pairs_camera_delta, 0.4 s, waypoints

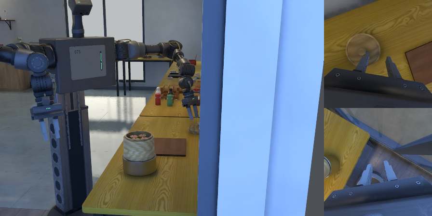R -422 108 1236, 18 98 0, -81 15 -57, 34. L 192 52 1933, 24 97 4, -64 19 -75, 46. Camera 1382, 0 -97 -25

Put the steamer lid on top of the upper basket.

R: position x=+0 y=+0 z=+0 rotation rx=+0.0 ry=+0.1 rz=+0.0 | L: position x=+27 y=+0 z=+48 rotation rx=-0.5 ry=-6.7 rz=-2.4
